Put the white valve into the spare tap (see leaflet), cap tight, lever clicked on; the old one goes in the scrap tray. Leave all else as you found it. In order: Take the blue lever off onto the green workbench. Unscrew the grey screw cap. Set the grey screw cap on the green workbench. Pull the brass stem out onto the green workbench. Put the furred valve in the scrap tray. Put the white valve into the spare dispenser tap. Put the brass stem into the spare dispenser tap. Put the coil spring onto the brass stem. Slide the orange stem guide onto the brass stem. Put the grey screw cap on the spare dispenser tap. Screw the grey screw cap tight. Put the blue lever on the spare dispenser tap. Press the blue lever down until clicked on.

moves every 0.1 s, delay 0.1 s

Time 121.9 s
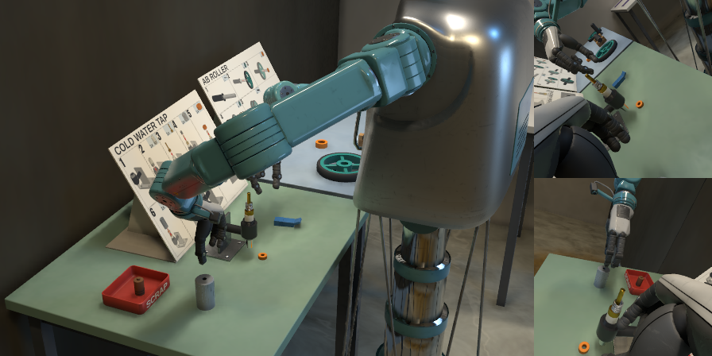C526 R499680612518593468422494438020t515522624i515571626m506543574e571644674 L468687556500600500461500408051t515486624i521420625m504420625e491598489

R517523479511493512500
R512524476512493512500
R506525475512492512500
R501526475512492512500
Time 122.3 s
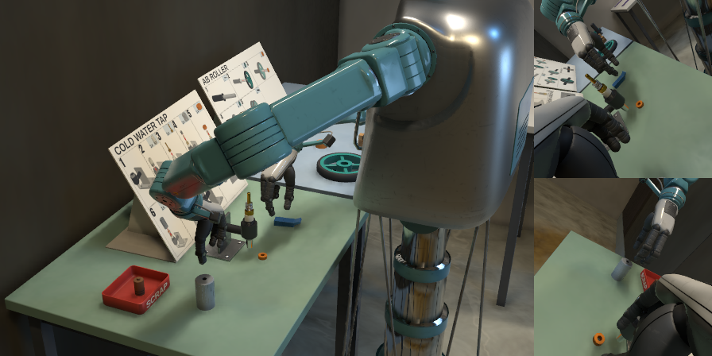C526 R505691603503599486430492429020t515522624i515571626m506543574e577649671 L468687556500600500461500408051t515486624i521420625m504420625e491598489

R497526477512493512500
R494525481512493512500
R492524485512493513500
R493520489512493513500
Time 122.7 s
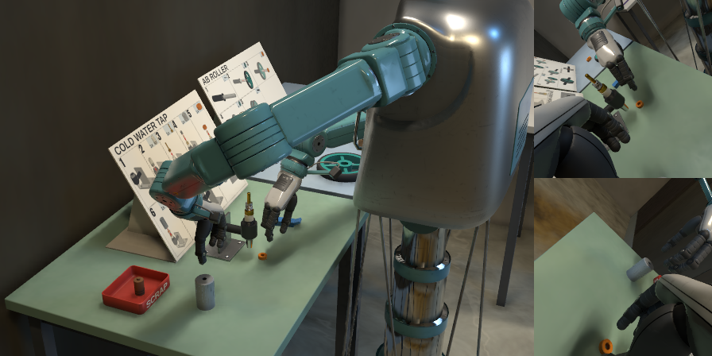C526 R502702595487599504440495420020t515522624i515571626m506543574e575651662 L468687556500600500461500408051t515486624i521420625m504420625e491598489

R494515492511492512500
R496511495510493511500
R498507497509495509500
R499503499505497505500
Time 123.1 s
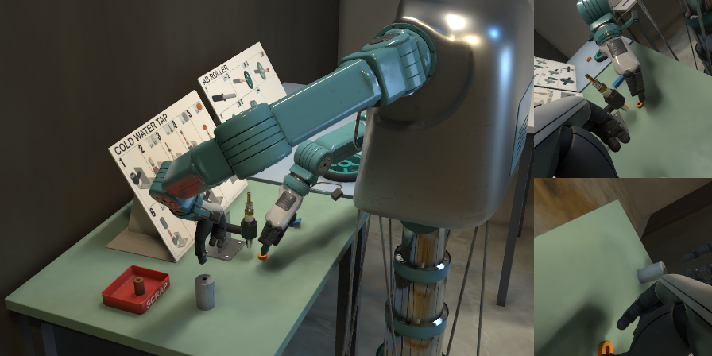C526 R499708593468593519449500414020t515522624i515571626m506543574e575653656 L468687556500600500461500408051t515486624i521420625m504420625e491598489

hold
R500500501
hold
hold
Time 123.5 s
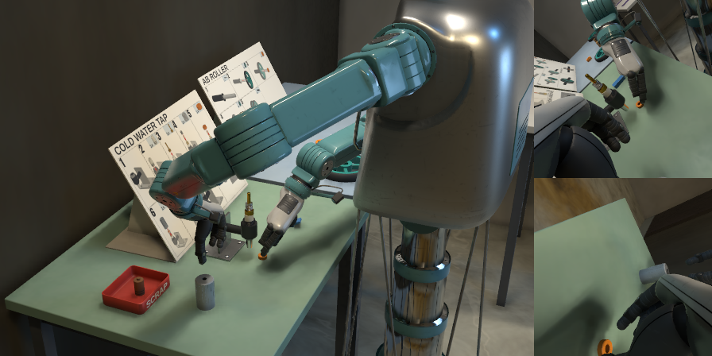C526 R499708593466592519451500413020t515522624i515571626m506543574e575653656 L468687556500600500461500408051t515486624i521420625m504420625e491598489

hold
Rt500499500i500502500
Rt500492501i500510501
Rt500480502i500522501
Rt500472500i500528499
Rt500474498i500523497
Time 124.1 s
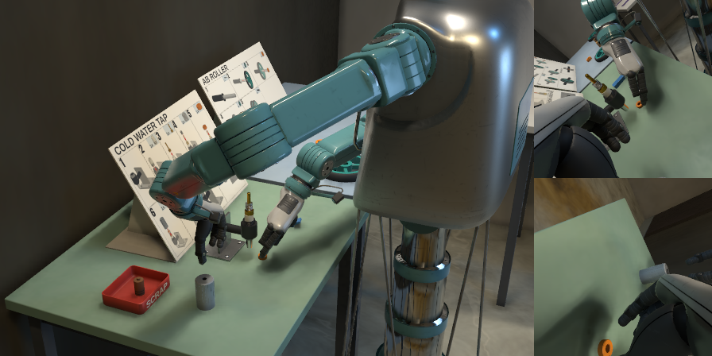C526 R499708593466592519450500413041t515509626i515588627m506543574e575653656 L468687556500600500461500408051t515486624i521420625m504420625e491598489

Rt500484497
hold
hold
hold
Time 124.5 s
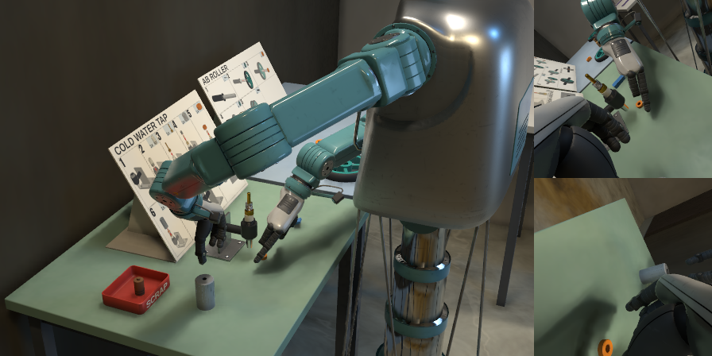C526 R499708593466592519450500413070t515489623i515605624m506543574e575653656 L468687556500600500461500408051t515486624i521420625m504420625e491598489

Rt500506501i500495501
Rt500512501i500489501
Rt500514500i500488501
Rt500512496i500487494
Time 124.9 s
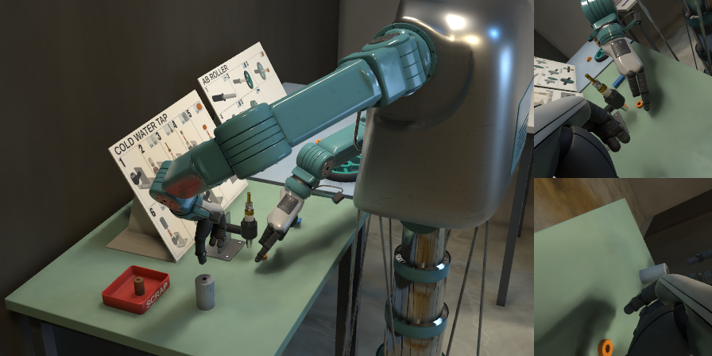C526 R499708593466592519450500413058t515497624i515596625m506543574e575653656 L468687556500600500461500408051t515486624i521420625m504420625e491598489

Rt500511490i500487488
Rt501512484i501488483
Rt501510486i502490488
Rt501511491i502490494
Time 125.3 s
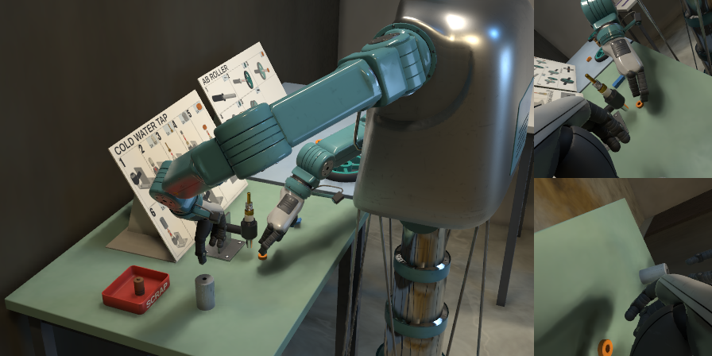C526 R499708593466592519450500413033t516513612i516579611m506543574e575653656 L468687556500600500461500408051t515486624i521420625m504420625e491598489

Rt499501499i500501501
Rt500505499i500497499m500500497
Ri500497499m500500501
Rt501505499m500500501
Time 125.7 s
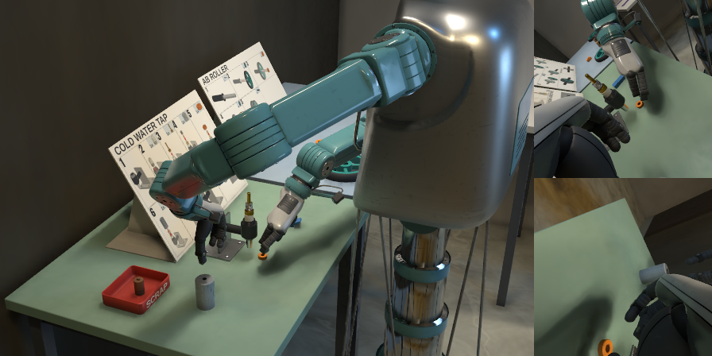C526 R499708593466592519450500413022t516520607i517573608m506543573e575653656 L468687556500600500461500408051t515486624i521420625m504420625e491598489

Rt500502500i500499500
Rt500500499i500498499m500500499
Rt500498500i500499500m500501500
Rt500499500m500501500
R499501500t500502500i500498500m500500499
R497503501t500501500i500499500m500499500
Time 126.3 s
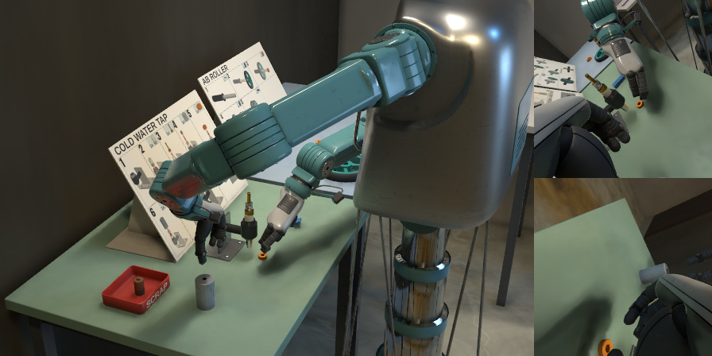C526 R499708593466592519450500413020t516521607i517570607m506544574e575653656 L468687556500600500461500408051t515486624i521420625m504420625e491598489

R496504501t501501500i500501500
R497504501m500500501
R497504501t500501500
R496504501
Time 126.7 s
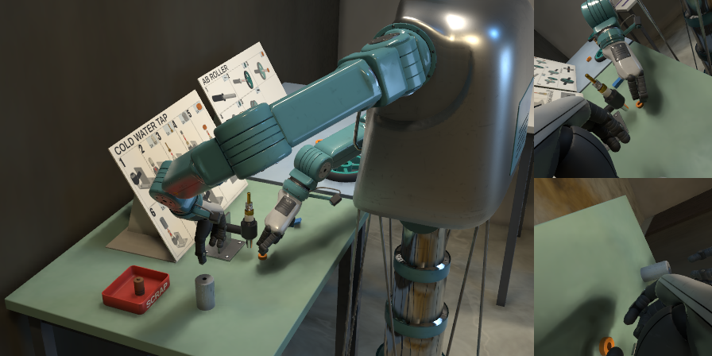C526 R497710593466592519450500413019t517523607i517570607m506543574e574652655 L468687556500600500461500408051t515486624i521420625m504420625e491598489

R496504501
R497504501
R497504501
R496504502
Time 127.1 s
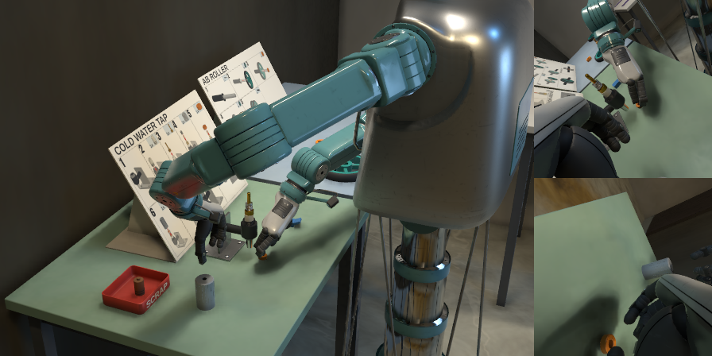C526 R496712594466592519450500413018t517524606i517571607m506543574e573652655 L468687556500600500461500408051t515486624i521420625m504420625e491598489

R497503501
hold
hold
hold
R498505501
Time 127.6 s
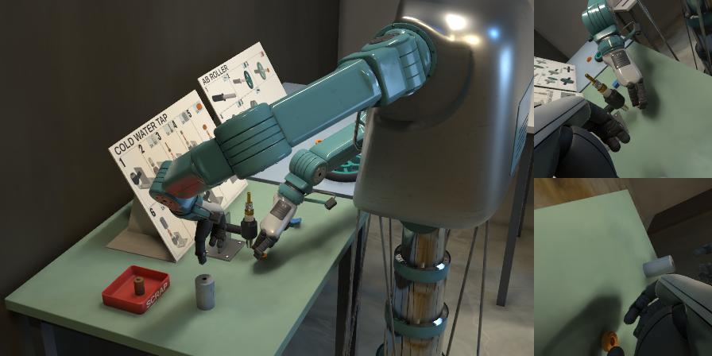C526 R495713594466592519451500413018t517524606i517571607m506543574e572652654 L468687556500600500461500408051t515486624i521420625m504420625e491598489

R496509502500501501500
R495511502
R495510501
R496508501
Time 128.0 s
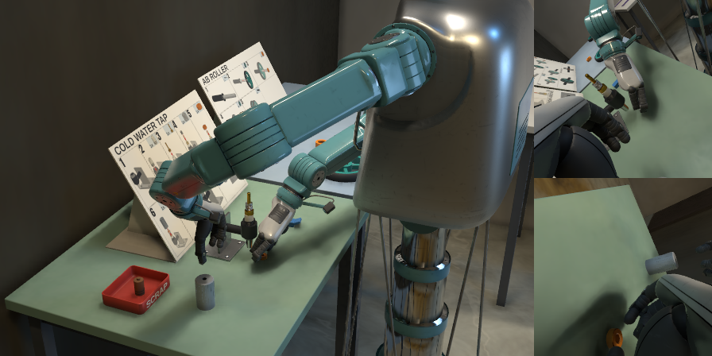C526 R493716595466592520450500414018t517524606i517571607m506543574e572652653 L468687556500600500461500408051t515486624i521420625m504420625e491598489

R498505501t500503500i500497500
R499503501t501505500i501495500
R499503501
R500503501501500499500i501496501
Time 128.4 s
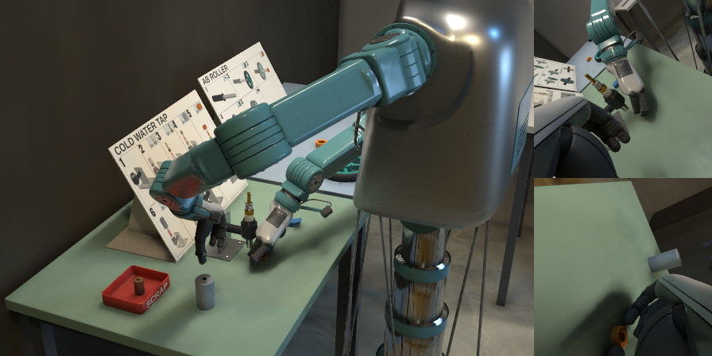C526 R492718595466592519450499414015t517526606i517568607m506543574e571651652 L468686556500600500461500408051t515486624i521420625m504420625e491598489

Ri500496501
Rt500501500i500496501
Rt500502500i500496501
Rt500503500i500496501
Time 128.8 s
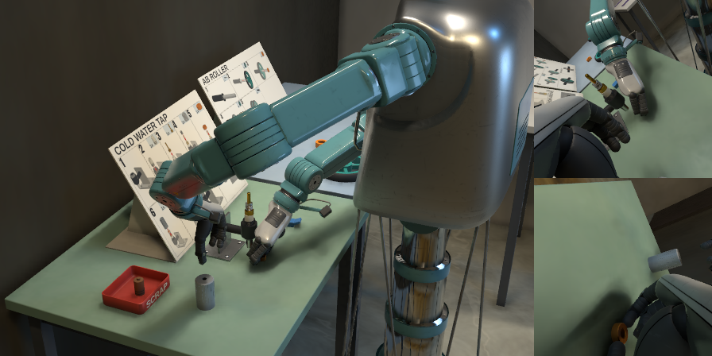C526 R492718595466592520450500413010t517529606i518564607m506543574e571651652 L468687556500600500461500408051t515486624i521420625m504420625e491598489

Ri500498500
Rt500500499m500500499
Rt501502498i501497498m500500497
hold
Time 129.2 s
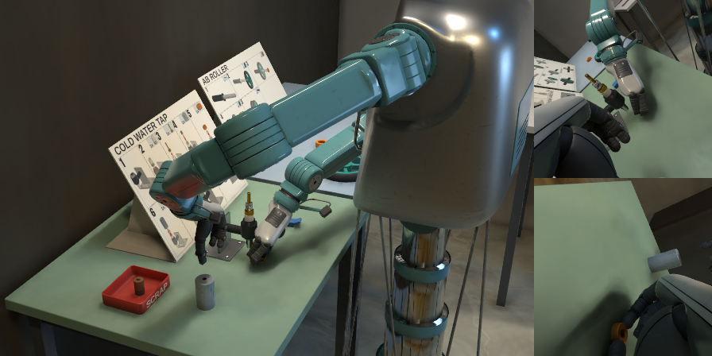C526 R492717594466592519450500413008t517530606i518563607m506543574e571651652 L468687556500600500461500408051t515486624i521420625m504420625e491598489

Ri500497499m500500497
Rt500502500i500497500m500500497
Rm500500497
Rm500500497
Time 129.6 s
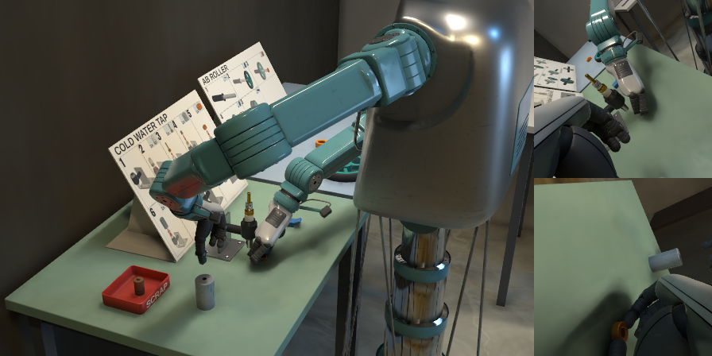C526 R492718595466592520450500413007t518531605i518562606m506544570e571651652 L468687556500600500461500408051t515486624i521420625m504420625e491598489

R501500502m500500497
R501496502
R502492500m500500497
R504489498t500500499m500501498
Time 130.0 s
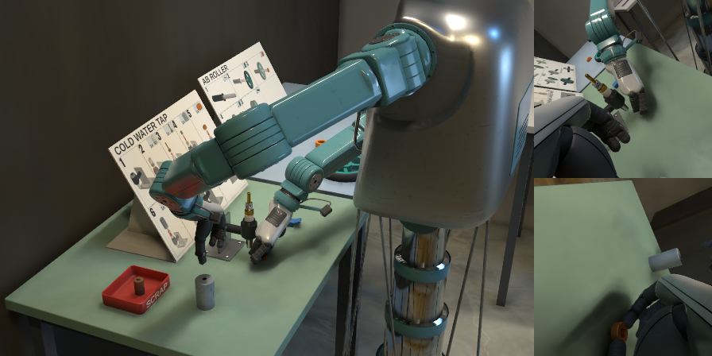C526 R492717595466592520450500414007t518531606i518563607m506544566e571651653 L468687556500600500461500408051t515486624i521420625m504420625e491598489

R509485496500503500500i500498499m500501500
R513479495500506500500m500500502
R515469494500508500500
R514461495500510500500m500500502
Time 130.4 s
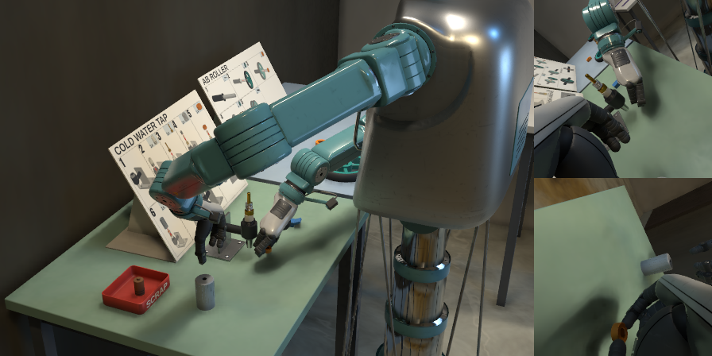C526 R497709593468592522445500416007t518530606i518562607m506544566e576654653 L468687556500600500461500408051t515486624i521420625m504420625e491598489

R508454497500510500500
R500450500501510500500
R493448501501511500500t500502500i501497499
R488450503500511500500m500500499e477490494
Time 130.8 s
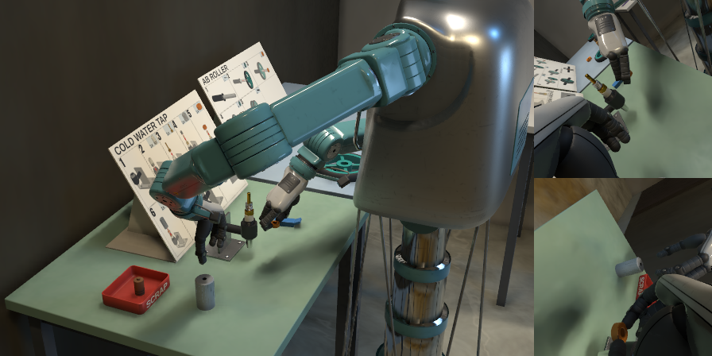C526 R499689593471592526433500426008t518531606i518562607m506544568e576654650 L468687556500600500461500408051t515486624i521420625m504420625e491598489

R482458507500510500500t500503499i501496499m500500498e467483504
R476469512501510500500e464479509
R475485512501510500500t500501499i500498499e471481508
R478497510500510500500m500500501e479485505
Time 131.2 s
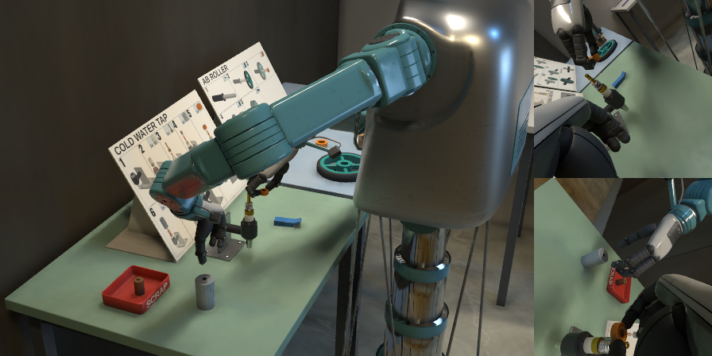C526 R491673597475592531423500437007t518531606i518562608m506544566e563646653 L468687556500600500461500408051t515486624i521420625m504420625e491598489

R485503507500509500500e487490502
R492504504500507500500m500500502e493495500
R496503501500504500500e497498499
hold
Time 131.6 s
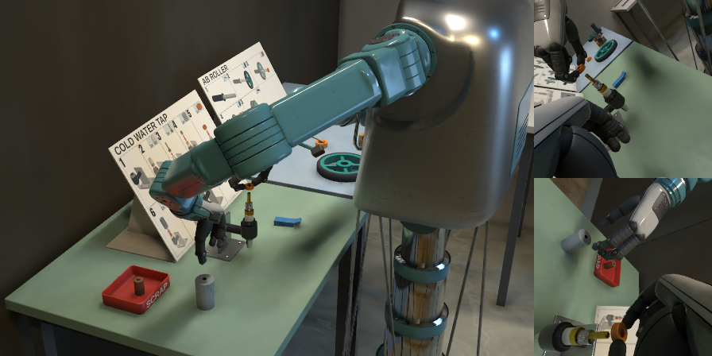C526 R486674599479592533416500446007t518531606i518562607m506544567e559644653 L468687556500600500461500408051t515486624i521420625m504420625e491598489

R500500500
R501500500500500501500
hold
R500500500
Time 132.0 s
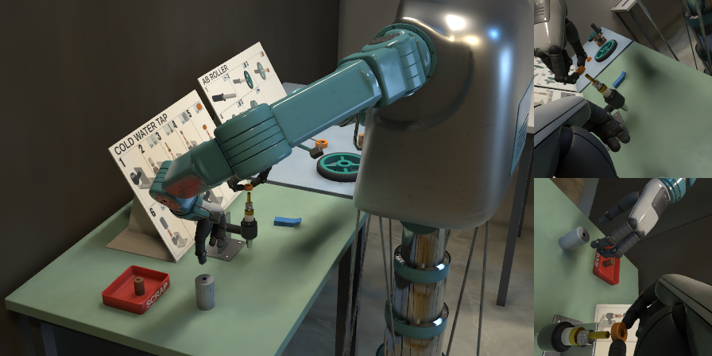C526 R486674599479592534415500447007t518531606i518562607m506544568e559644653 L468687556500600500461500408051t515486624i521420625m504420625e491598489

hold
R500502501501500501500e499498503
R501503501e498497505
R501504501501500501500e497496506
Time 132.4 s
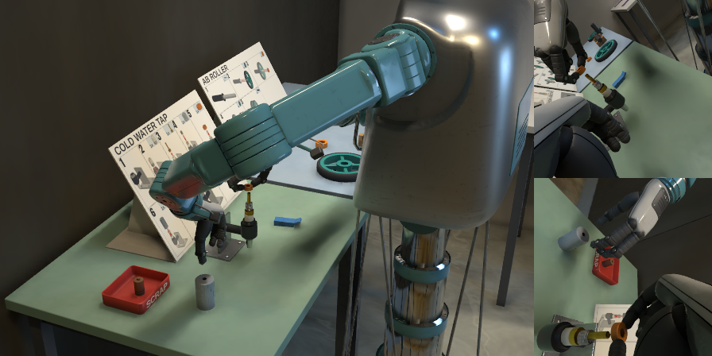C526 R486674600478591534415500447007t518531606i518562607m506544568e559643653 L468687556500600500461500408051t515486624i521420625m504420625e491598489

R500504501e496496506
R500504500e496496505
R500503500e496496504
R500504500e496496504
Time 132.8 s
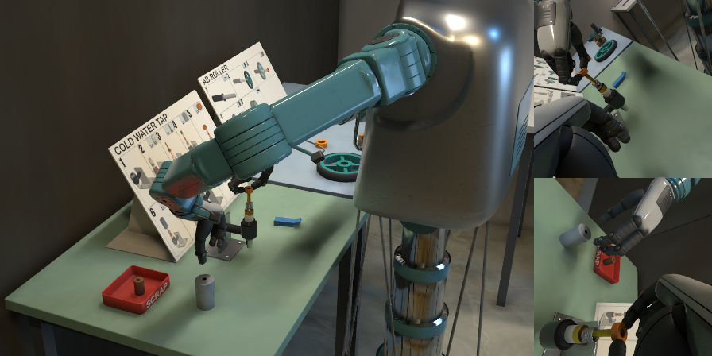C526 R486676600477591535415499447007t518531606i518562607m506544568e557642656 L468687556500600500461500408051t515486624i521420625m504420625e491598489

R500504500e497496504
R500504500e499498502
R500506500e501500501
R500507500
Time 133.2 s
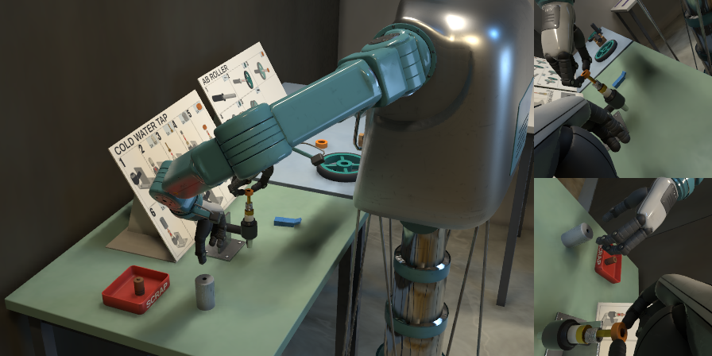C526 R486677600477591535415499447007t518531606i518562607m506544568e556640657 L467686556500600500461500408051t515486624i521420625m504420625e491598489

R500507500
R500506500
R500505500
R500505500
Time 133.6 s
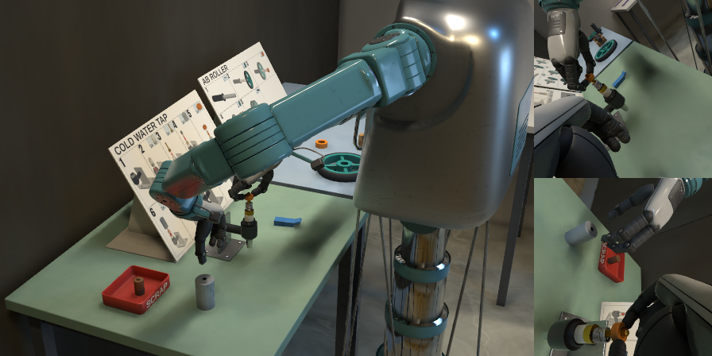C526 R486681600477591535415499447007t518531606i518562607m506544568e557641657 L468687556500600500461500408051t515486624i521420625m504420625e491598489

R500505500
R500503500
hold
hold
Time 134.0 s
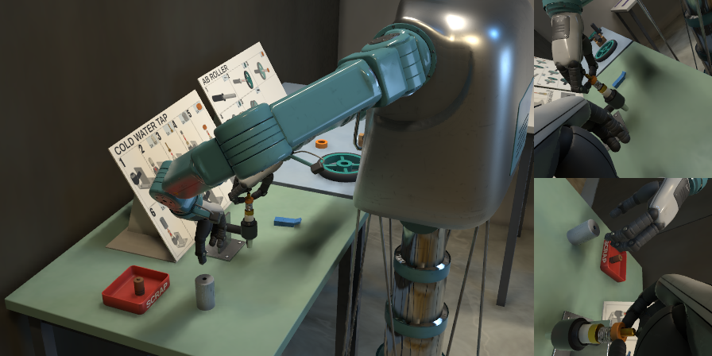C526 R486682600477591535415499447007t518531606i518562607m506544568e557641657 L468687556500600500461500408051t515486624i521420625m504420625e491598489

Ri500498500 L499501498500495500500
Rt500499500i500499500 L498503496500489500500
Ri500501500 L497505494500485500500
R500499500t500498500i500502499 L496507493501482500500
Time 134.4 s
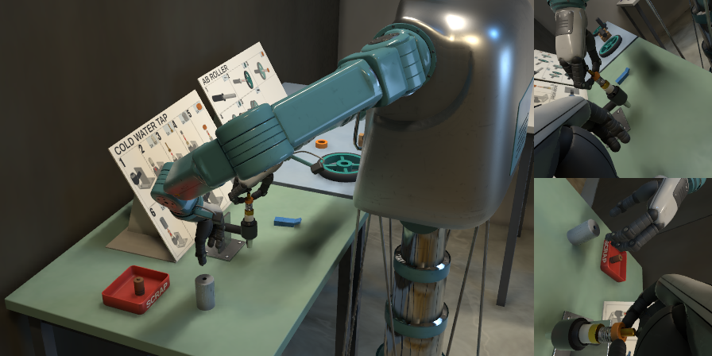C526 R486682600477591535415499447008t518531606i518563608m506544568e557641657 L467687555500600500468500405051t515486624i521420625m504420625e492598488

Rt500497500i500503499 L495511491501481500500
R500498500t500497501i500503500 L495513491500482500500
R500495500t499494500i499507500m500500502 L497514493500482500500
R500491500t499495500m500499504 L498515496500482500500e501500499
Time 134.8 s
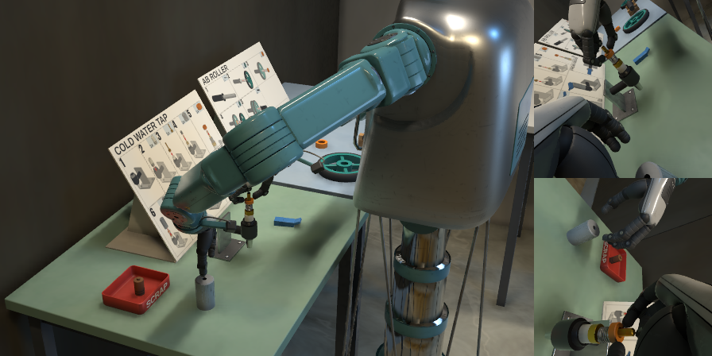C526 R486682600477591535415499447012t518527606i518566607m506544568e557641657 L465691552500600500495500400051t515486624i521420625m504420625e495598485

R500487500i499504500m500499505 L499519498500484500500e498503503
R500484500 L499521500500487500500t500496500i500503500m501503500e496506506
R499482500m500500502e491491504 L501520500500492500500t500494500i500505500m501505500
R501481501m500500501e491490507 L501515500t500494500
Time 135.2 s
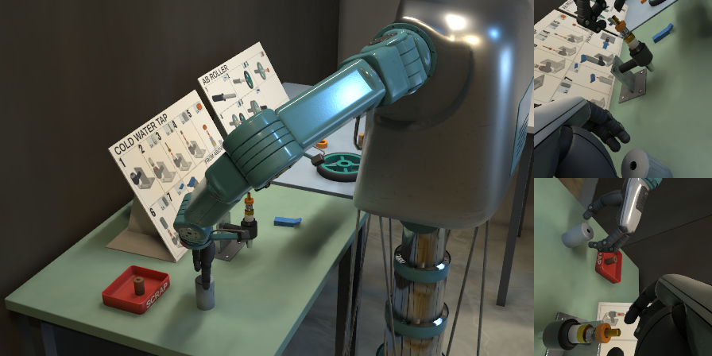C526 R486676600477591535415499447019t517522606i517571607m506543573e556640657 L465699551501600500518500402050t515486624i521421625m504420625e495600486

R507480511498497498500m500500501 L500510500t500495500i500505500m500505500
R514482522496493496500 L499506500t500496500i500504500m500504500
R519494535495490494500 L500502501t500496500i500504500m500504500
R521508543495489493500 Lt500496500i500504500m500504500
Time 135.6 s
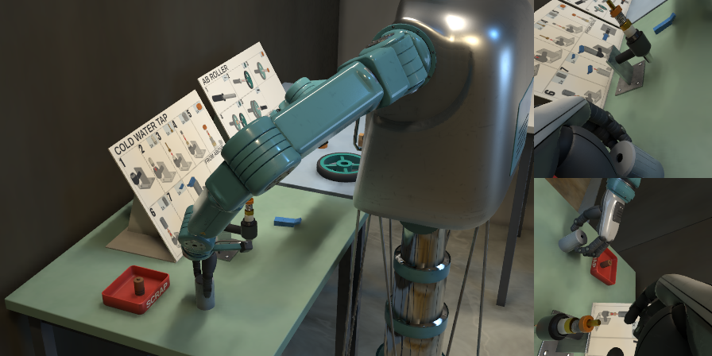C526 R490668606478593530419500441019t517522606i517571607m506543574e558637670 L465704551500600501521500402037t515479624i521427625m504427625e494603487

R520522544495488492500 Lt500501500i499500500m500504500
R519532540494488492500 Lt500498500i500501500m499500500
R518539534494488493500 Lt501493498i500503499m500501499
R517543528494488493500 Lt501488498i500506499m500501499
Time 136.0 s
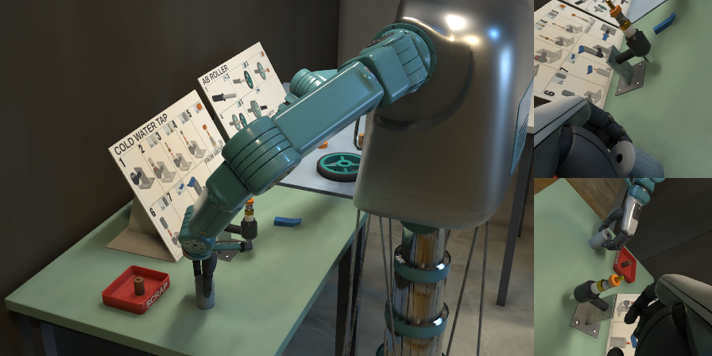C526 R499678623484597519431502428019t517522606i517571607m506543574e572636687 L465704551500600501521500402036t515479625i521428625m504429625e494603487

R514544522494488492500 Lt500491498i500505499
R510542517494488492500 Li499506499m500503499
R506536513495488493500
R503529509495488493500
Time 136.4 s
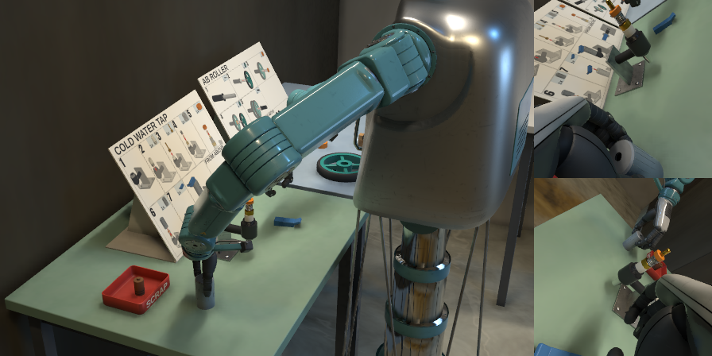C526 R504695630491599509443502418019t517522606i517571607m506543574e576635691 L465704551500600500521500402034t515477624i521428625m504428625e494603487

R501520506495489494500 Lt501492499
R500512504496491495500
R500505501497495497500 Lt501491499
Lt501491498i500506499
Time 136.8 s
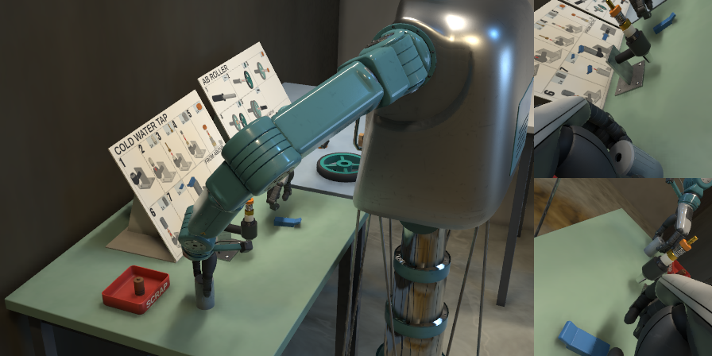C526 R506704633499600501457501410019t517522606i517571607m506543574e573634689 L465704551500600500521500402034t515477624i521429625m504429625e494603487

hold
Lt501490498
Li500507499
Rt500498504i500504506m500500504 Lm500503499
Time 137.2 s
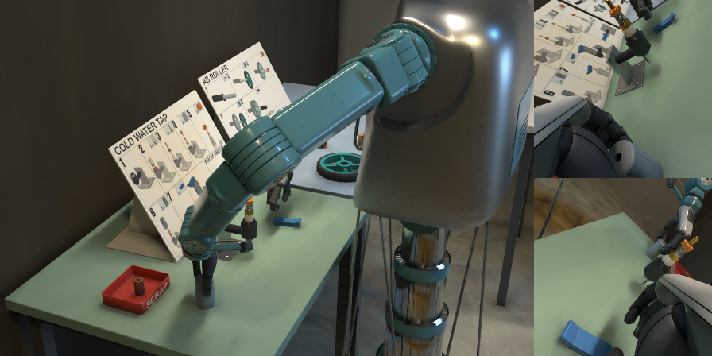C526 R506704633500600500458500409019t517522606i517571607m506543574e572634689 L465704551500600500521500402033t515477624i521429625m504429625e494603487

Rt501489513i500514515m499503521
Rt500477517i501526516m498524542
Rt499471512i503528509m498555545
Rt499476504i505518502m499553529
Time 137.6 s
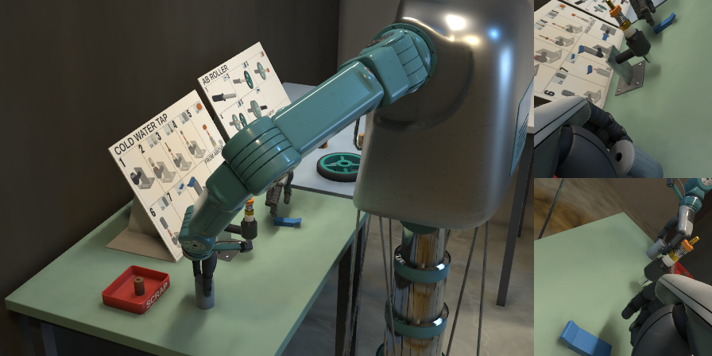C526 R506704633500600500458500409065t517501624i517598625m504565617e572634689 L465704551500600500521500402033t515477624i521429625m504429625e494603487

Rt498487500m500540509
Rt499495499i502502500m500518500
hold
hold
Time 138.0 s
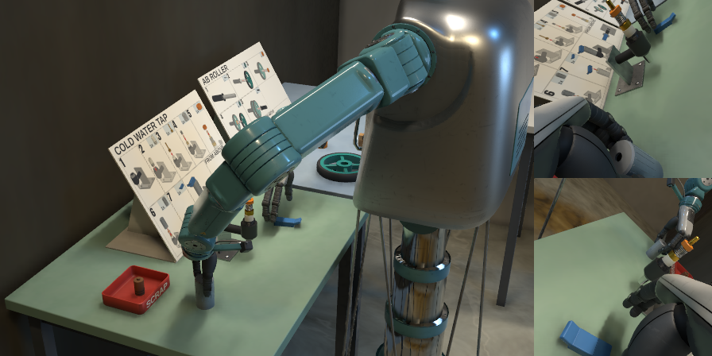C526 R506704633500600500458500409096t515488623i521606624m504605626e572634689 L465704551500600500521500402033t515477624i521429625m504429625e494603487

Rt500504501i500493501m500498499 L500496500
Rt500510501i500487501m500492500 L500490501500499500500t500490498
Rt500512501i500486501m500488500 L501484503500496500500i499507498m501504499
Rt500513500i500488500m500487500 L502480506499493500500t500489498
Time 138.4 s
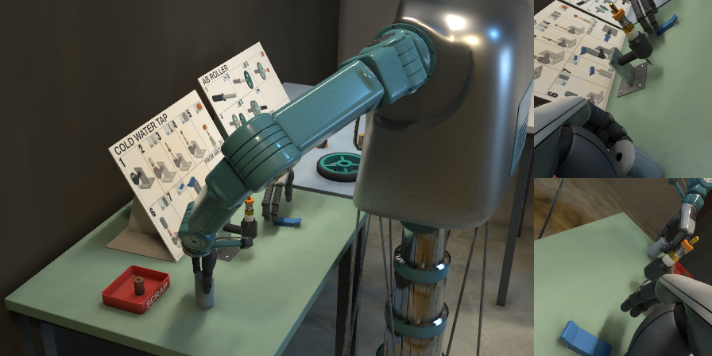C526 R506704633500600500458500409083t516497624i521593625m504598625e572634689 L465700551500600500523500403033t515477624i521429625m504429625e494600486

Rt500512500i500488500m500488500 L505481508500493500500t501489498e494480502
Rt500512500i500489500m500488500 L504486508501494500500e504494494
Rt500513500i500488500m500488500 L504491506500495499500e509504491
Rt500512500i500494500m500488500 L502491505500495500500
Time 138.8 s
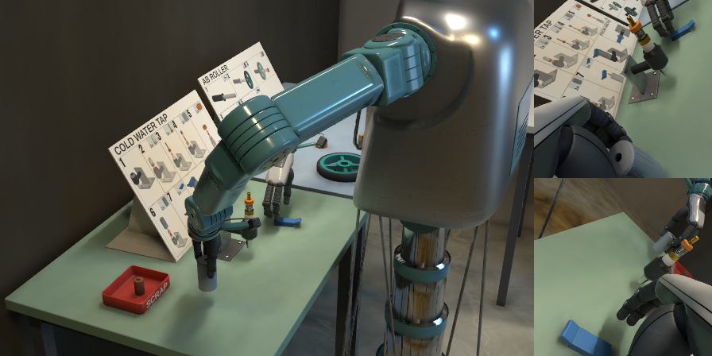C526 R506704633500600500458500409058t516510624i521581625m504585625e572634689 L466695554500600501531501405033t515477624i521429625m505429625e493595486

Rt500509500i500495500m500493500 L502490506500495500500
Rt500502500i500496500m500495500 L502491507500495500500
Rt500502500i500497500m500496500 L503491507500496500500
Rt500502500i500497500m500498500 L504488508500495500500
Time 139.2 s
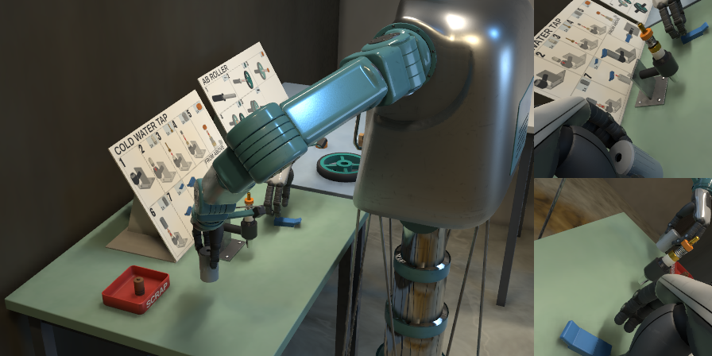C526 R506704633500600500458500409040t516519625i521574625m504575625e572634689 L467691557500600500538500407033t515477624i521429625m505429625e496596483

Rt500502500i500499500m500498500 L508479518500490500500
Rt500503500i500498500 L513469528500486500500
Rt499500500i500501500 L515465534500484500500
L515465535500483500500
